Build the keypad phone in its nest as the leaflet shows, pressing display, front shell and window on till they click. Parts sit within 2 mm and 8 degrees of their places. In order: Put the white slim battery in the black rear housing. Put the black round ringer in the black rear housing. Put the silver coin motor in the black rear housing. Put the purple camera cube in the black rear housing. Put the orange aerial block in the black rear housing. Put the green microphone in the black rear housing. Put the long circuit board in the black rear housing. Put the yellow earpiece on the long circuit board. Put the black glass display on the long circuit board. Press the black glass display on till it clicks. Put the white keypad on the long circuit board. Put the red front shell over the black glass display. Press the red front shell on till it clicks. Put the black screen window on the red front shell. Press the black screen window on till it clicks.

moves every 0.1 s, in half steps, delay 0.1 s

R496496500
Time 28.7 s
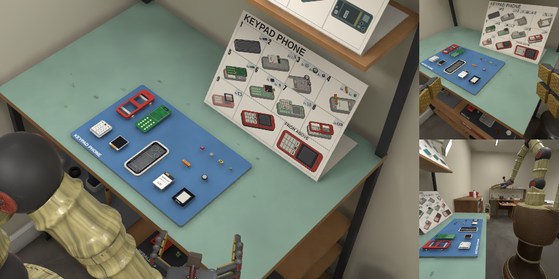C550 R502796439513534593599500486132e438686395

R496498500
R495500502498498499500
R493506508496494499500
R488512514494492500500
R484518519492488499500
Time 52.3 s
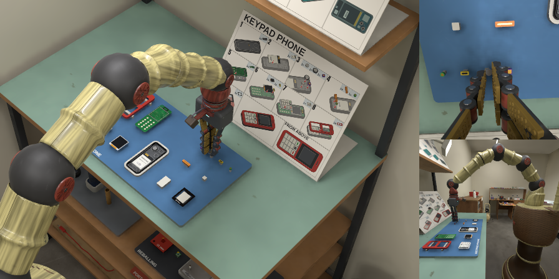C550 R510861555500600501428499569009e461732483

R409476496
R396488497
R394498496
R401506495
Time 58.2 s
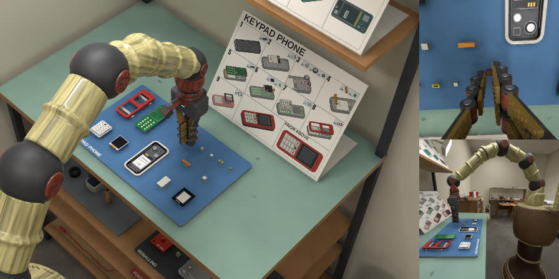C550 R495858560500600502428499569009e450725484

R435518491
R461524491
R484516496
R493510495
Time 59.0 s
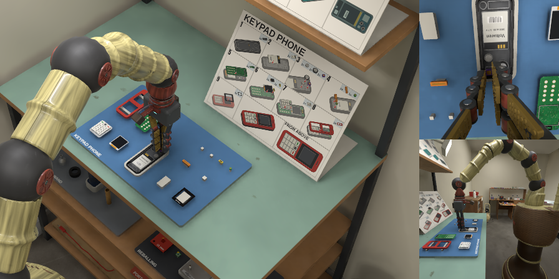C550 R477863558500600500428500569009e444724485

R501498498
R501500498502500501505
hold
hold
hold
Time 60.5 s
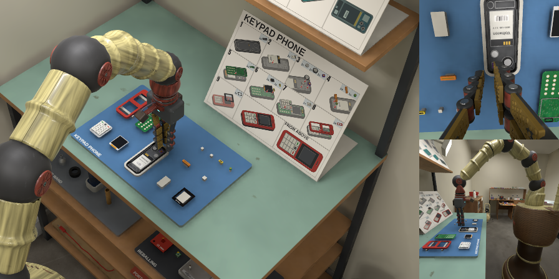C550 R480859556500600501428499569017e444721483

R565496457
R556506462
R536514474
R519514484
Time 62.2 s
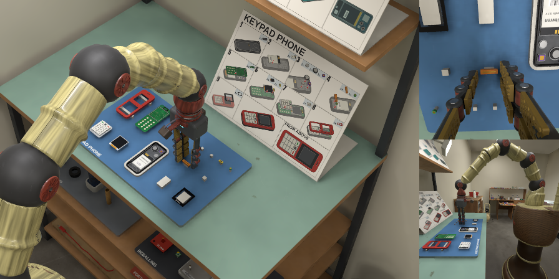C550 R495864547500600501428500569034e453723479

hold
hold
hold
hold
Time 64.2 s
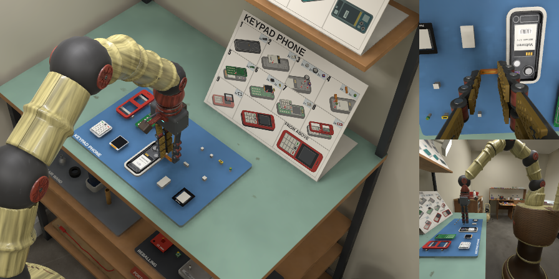C550 R480857546501600501428500569025e445717477

R406506488
R418510491
R441518491
R464520494
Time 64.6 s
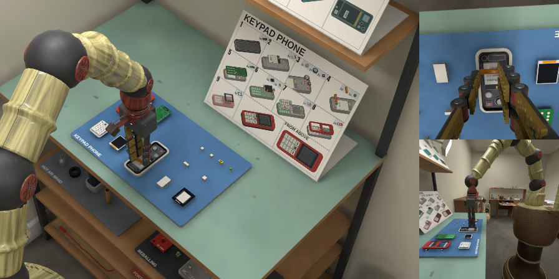C550 R461860544501600500428500569025e435713477

R484516496
R495510496
hold
hold
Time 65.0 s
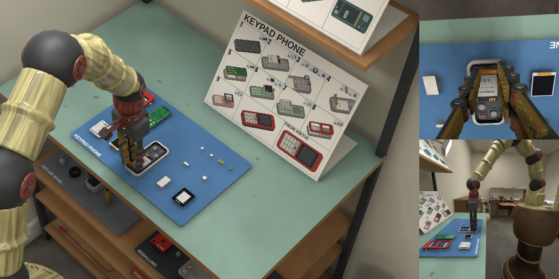C550 R458863544500600500428500569025e434714478

hold
hold
R501498498502498501505
hold
R499498497500500500500
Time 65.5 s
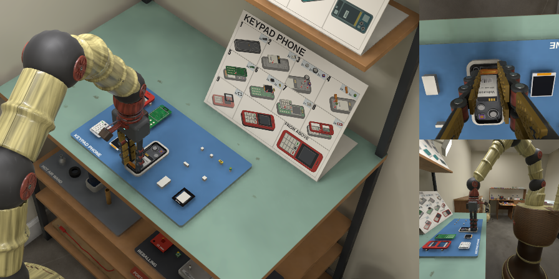C550 R458863544500600501427499569025e434714478

hold
R499496497
hold
hold
R501490496
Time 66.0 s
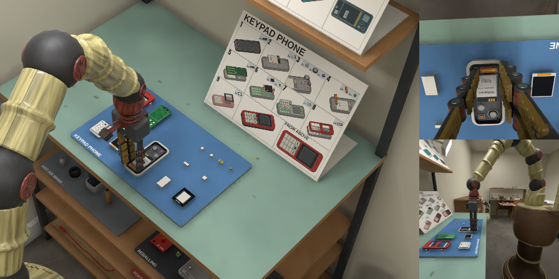C550 R458863544500600501428500569031e434715478

R503482497500500500484
R519476497
R538474496
R566478496
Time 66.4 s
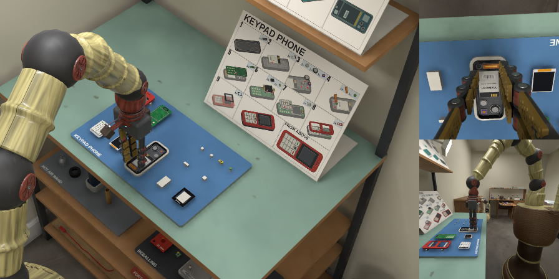C550 R461860544500600501428500569030e434713477

R585484498
R596488498
R599492495
R601494495
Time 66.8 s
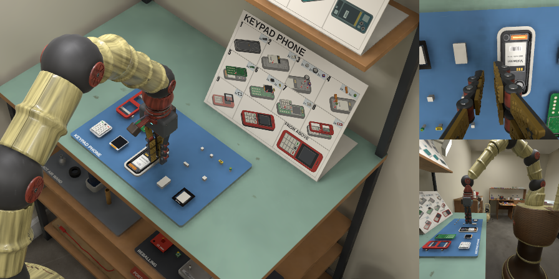C550 R478858544499600501428499569015e442715476

R601496495
R601496495
R601500495
R601502495
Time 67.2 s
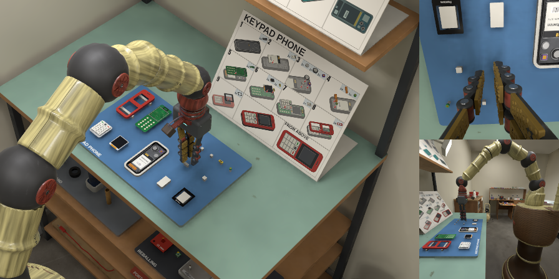C550 R499858543499600500428499569015e453719476

R599506495
R588506495
R573508495
R549510496
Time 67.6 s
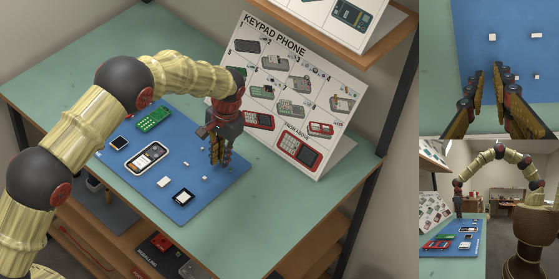C550 R519860543499600500428499569015e463727476

R529510497
hold
R503500497
hold
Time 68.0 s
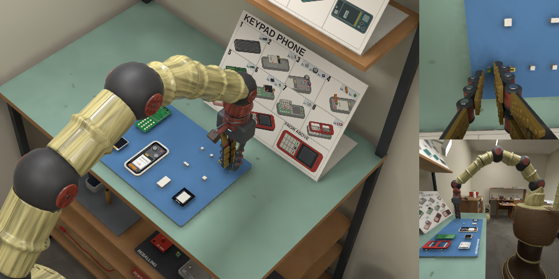C550 R524862543500600501428500569015e467731476

hold
R501504498
R501510498
R501512498
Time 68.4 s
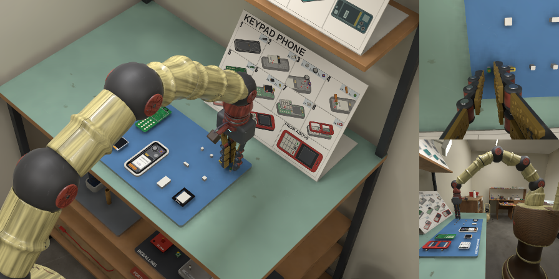C550 R524863543500600501428500569015e468731477

R501506498
hold
R499498497
R499496497502500501493
hold
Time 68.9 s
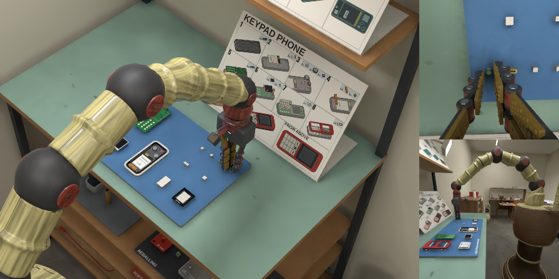C550 R525864543500600501428500569015e468733477

hold
hold
hold
R501496498500500500497
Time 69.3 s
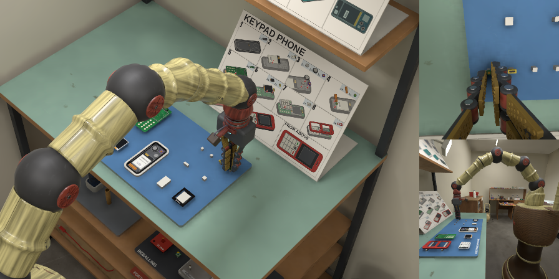C550 R524864543500600501428499569007e468733477

hold
hold
hold
hold
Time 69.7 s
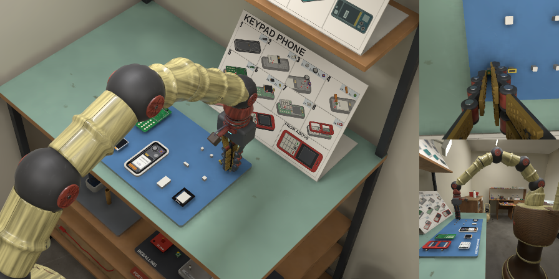C550 R525864543500600501428499569006e468733477

R500492496
R495484496
R480476496
R458470496
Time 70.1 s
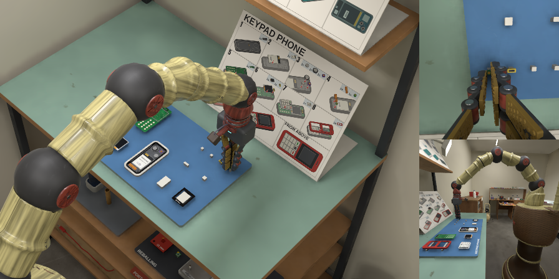C550 R524863543500600501428499569006e468732477

R429472493
R407476495
R393486493
R391490493
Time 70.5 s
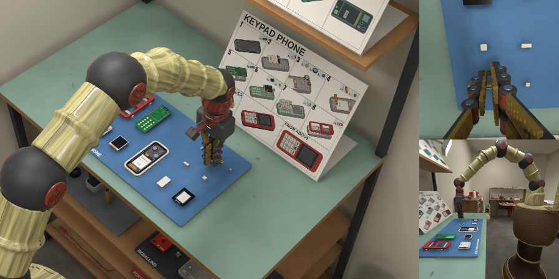C550 R509858542500600501428499569006e460724475

R389494492
R389496492
R389500492
R391504493
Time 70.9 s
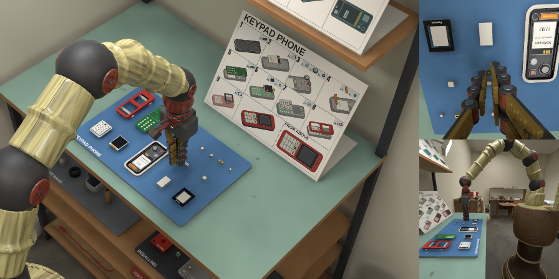C550 R486858542501600501428500569005e448716475

R399508494
R412510493
R435512495
R457516495
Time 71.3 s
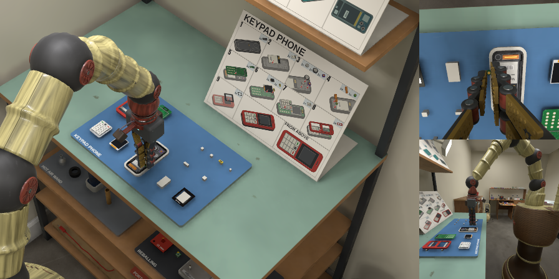C550 R466860541500600501428500569006e438713475

R480514496
R495508496
R501502496
hold
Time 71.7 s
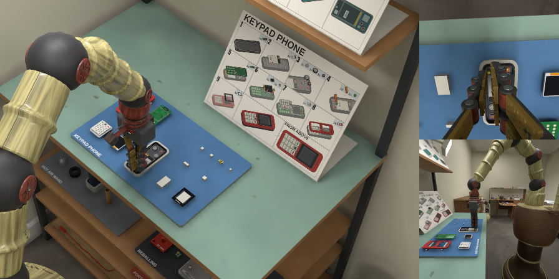C550 R462863541500600501428499569006e436714476

hold
R499496497
hold
R501498498
R501500498500500500505
hold
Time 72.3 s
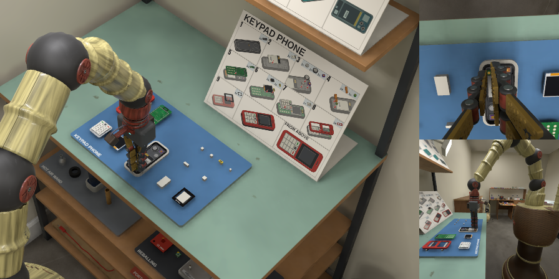C550 R462864541500600501428499569006e436714476

hold
hold
hold
hold
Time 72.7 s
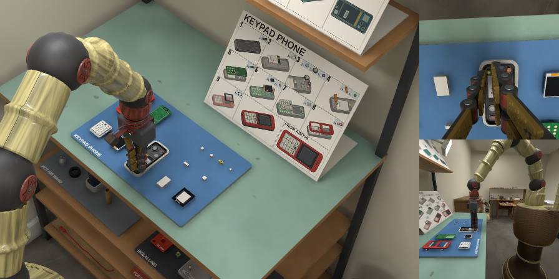C550 R462864541500600501428499569010e436714477

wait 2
R499488497
R500482500500500500540
R504474517500500500540
R507472535500500500540
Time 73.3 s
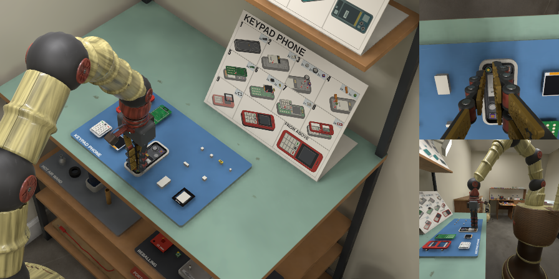C550 R462862541500600501428499569011e436713476

R511476565500500500540
R513482585500502500539
R516488599
R517492602
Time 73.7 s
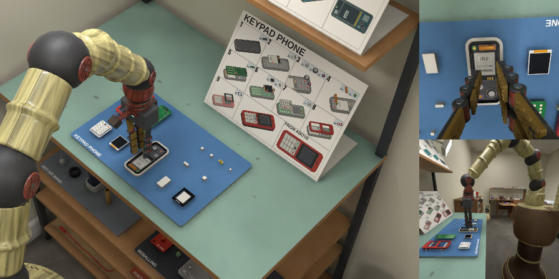C550 R464858553500600500428499569027e436717481

R518498600
R517500597
R514504588
R511508574
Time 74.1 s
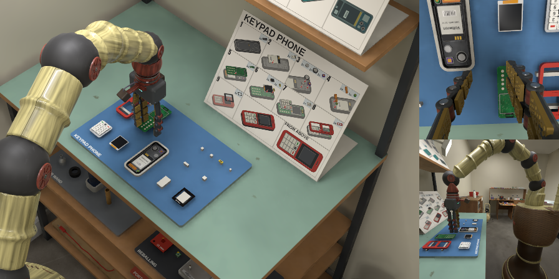C550 R468858574499600500428500570052e438729492

R508512551
R504512527
R503506510
hold
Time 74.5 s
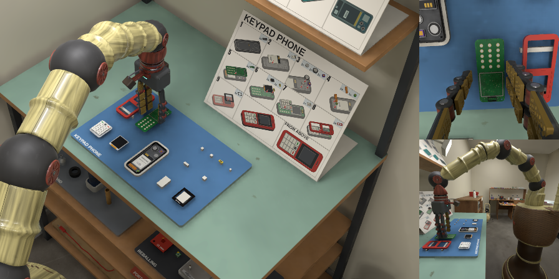C550 R469861586499600500428500570052e439739499

hold
hold
R497504497
R495510496
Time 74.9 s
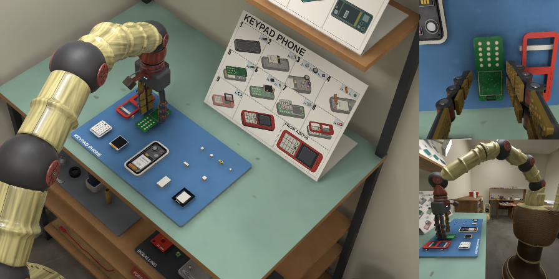C550 R470861587500600501428499570052e439739499

R496512494
R500506496
hold
R499498497
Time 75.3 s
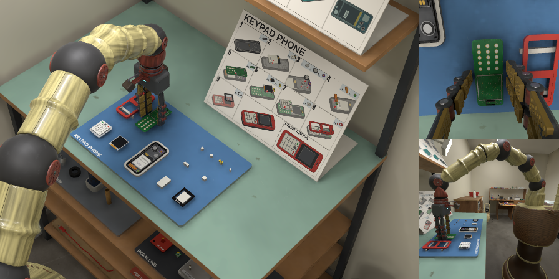C550 R469864587500600501428499570052e439740500

R499496497501500498489
hold
hold
hold
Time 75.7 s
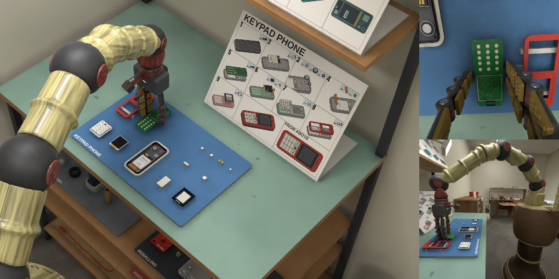C550 R469864587500600501428500570052e439740500

hold
hold
hold
hold
R499490497500500500496
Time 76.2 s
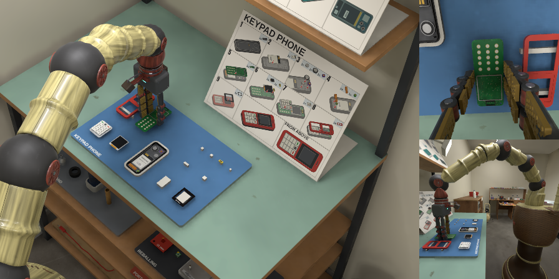C550 R469864587500600501428500570043e439740500

R500484494
R499472480
R499466461
R496466436
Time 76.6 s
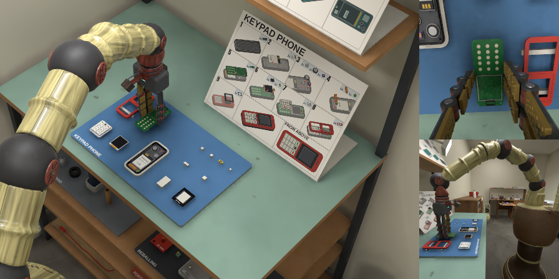C550 R469862585500600500428500570043e439738498

R492476413499500502500
R491488399
R492494397
R494504403
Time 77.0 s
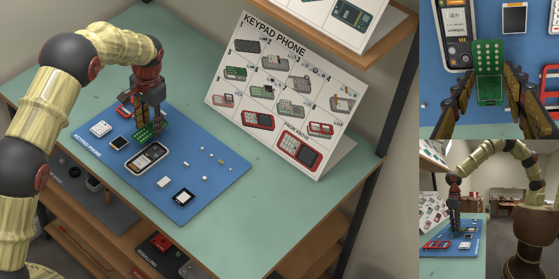C550 R468858570500600502428499569043e438725489

R496510414
R495516438
R496518462
R499516482
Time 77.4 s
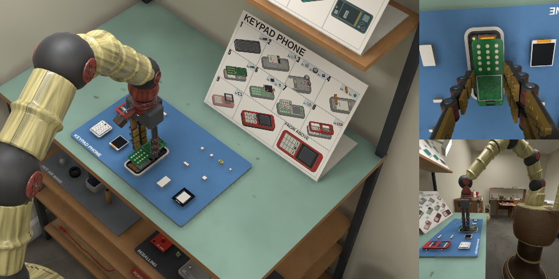C550 R466860552500600501428499570043e437718481

R499510491
hold
hold
hold
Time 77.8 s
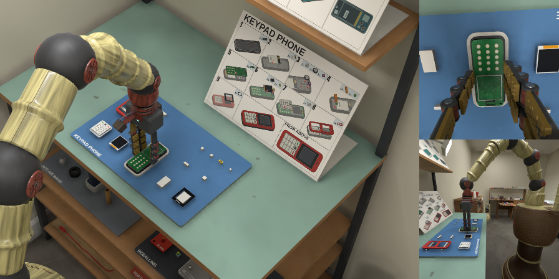C550 R466863551500600500428500570043e438719481

hold
R501498498
R501500498500500500510
R499500497500500500505
Re504500510
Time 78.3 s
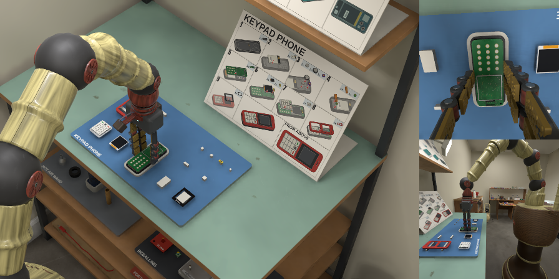C550 R466863551500600500428500570043e438719481

hold
hold
hold
hold
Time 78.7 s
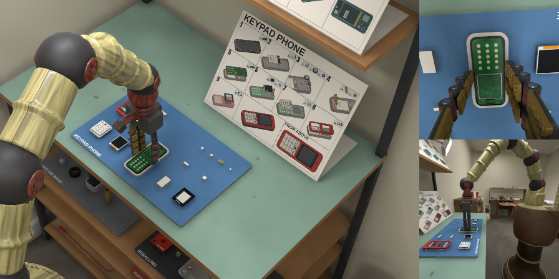C550 R466863551500600500428500570047e438719482

hold
R501488498
R503482497500500500473
R521474496
R545474495
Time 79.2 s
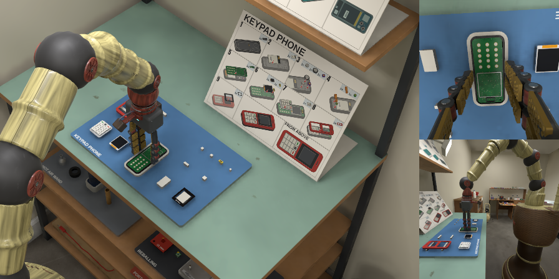C550 R467862551500600500428500570049e438718481

R575476496
R597484494
R611490493
R614494494
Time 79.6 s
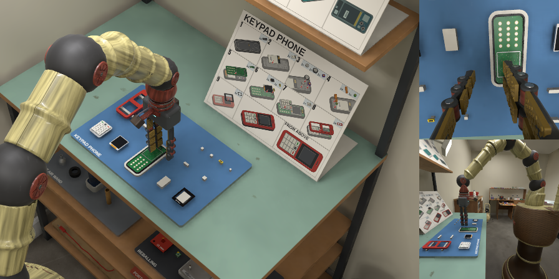C550 R480858550499600500428499570038e444718480

R615500492
R613502494
R602506494
R585510493
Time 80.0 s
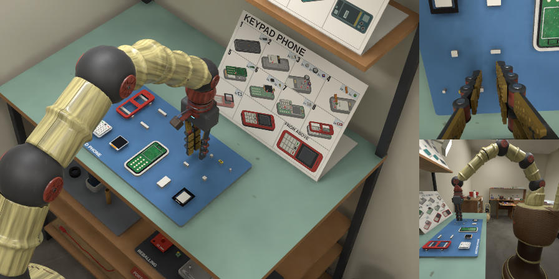C550 R504858549499600500428499570021e457725479

R558514495
R534512496
R514506497
R503498497503498499500
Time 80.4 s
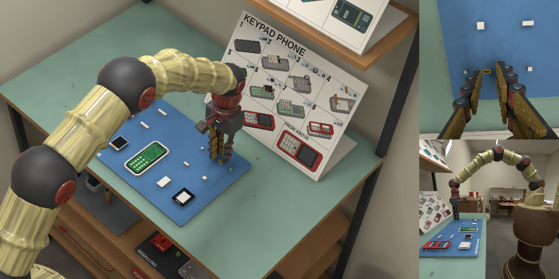C550 R517861549499600500428499570021e464731480

R499496497
hold
hold
R501502498
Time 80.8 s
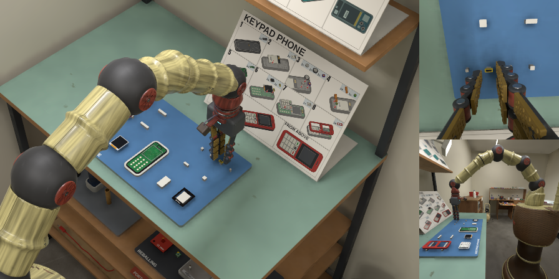C550 R518862549500600501428499569021e464731480

R501508498
R501510498
R501508498
hold
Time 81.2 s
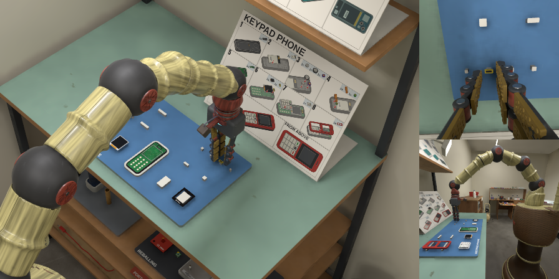C550 R518864549500600501428499569022e465733480

hold
R499496497501502498489
hold
R499496497500500500500
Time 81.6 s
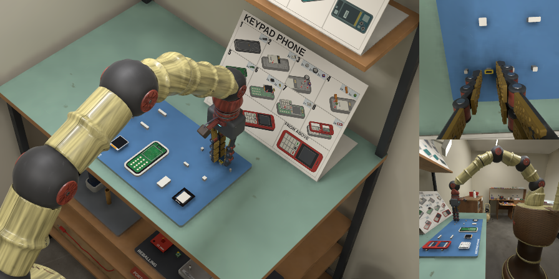C550 R518864549500600501428499569021e465733480

hold
hold
hold
hold
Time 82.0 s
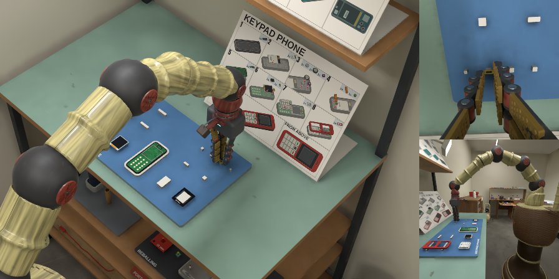C550 R518864549500600501428499569013e465733480

hold
R499490497500500500497
R497484497
R485474500
R467470506
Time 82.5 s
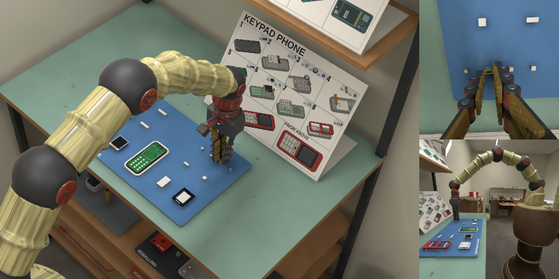C550 R518863549500600501428499569013e465732480

R443470514
R423478519
R411486522
R407492523
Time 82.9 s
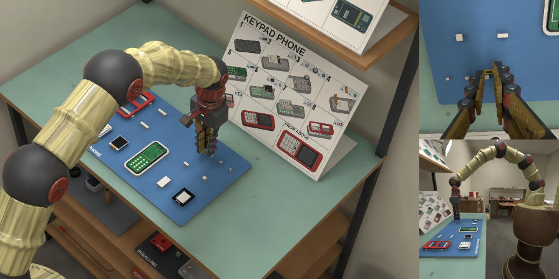C550 R505858553500600501428500569013e458727480

R407496523
R409500524
R416506520
R426512518
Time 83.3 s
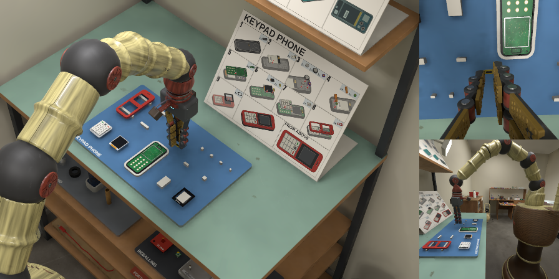C550 R488858558500600501428500569013e448724483

R446514511
R465516506
R485514500
R496508499
